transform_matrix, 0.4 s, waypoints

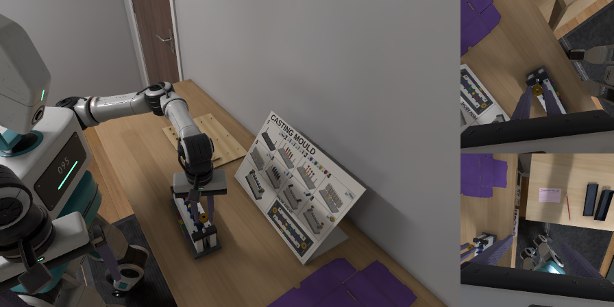R 320 -301 313, 0 0 -100, -82 -57 0, 128. L 498 -13 149, 0 1 -100, -99 -17 0, 28. Base. Camera 599 -490 822, -4 74 -67, 100 6 0
right matrix: 0.573 -0.820 -0.001 0.320 -0.820 -0.573 -0.003 -0.301 0.001 0.002 -1.000 0.313; gripper: 0.128
left matrix: 0.167 -0.986 -0.003 0.498 -0.986 -0.167 0.005 -0.013 -0.006 0.002 -1.000 0.149; gripper: 0.028
base: 0.000 0.000 0.000

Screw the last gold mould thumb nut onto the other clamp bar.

right matrix: 0.573 -0.820 -0.002 0.320 -0.820 -0.573 -0.003 -0.300 0.001 0.003 -1.000 0.313
left matrix: 0.165 -0.986 0.002 0.497 -0.986 -0.165 -0.002 -0.028 0.002 -0.001 -1.000 0.143; gripper: 0.000
